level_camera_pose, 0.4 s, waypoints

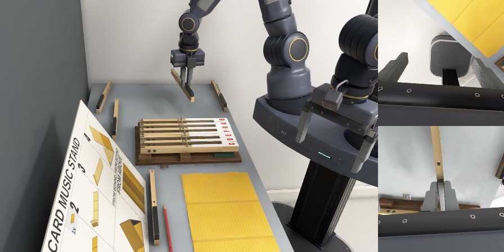R 28 545 1134, 0 100 0, 95 0 32, 10. L 303 387 545, 0 100 0, -68 0 73, 110. Base. Camera 1444, 4 54 84, 100 -7 0
R507636533500600500595500532010 L576597386500600500432500573110 B500500500

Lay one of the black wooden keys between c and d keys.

R510636509500600500570500571000
